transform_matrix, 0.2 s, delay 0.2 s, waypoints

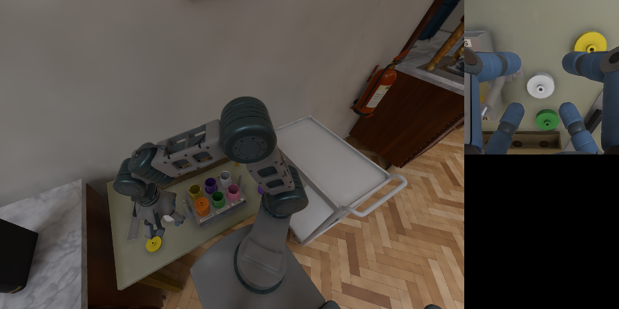R 324 209 140, 0 -1 -100, 72 69 -1, 64, tips 0 -41 157, 41 0 158, 0 42 158, -42 0 157. Base. Camera 8 125 752, 57 -32 -76, -49 -87 0
matrix: -0.692 0.721 -0.003 0.324 0.721 0.692 -0.008 0.209 -0.004 -0.008 -1.000 0.140; gripper: 0.064; thumb: 0.000 -0.041 0.157; index: 0.041 0.000 0.158; middle: 0.000 0.042 0.158; ring: -0.042 0.000 0.157
base: 0.000 0.000 0.000

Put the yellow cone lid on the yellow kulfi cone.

matrix: -0.693 0.721 -0.001 0.320 0.721 0.693 0.000 0.286 0.001 0.000 -1.000 0.073; thumb: 0.000 -0.042 0.157; index: 0.042 0.000 0.158
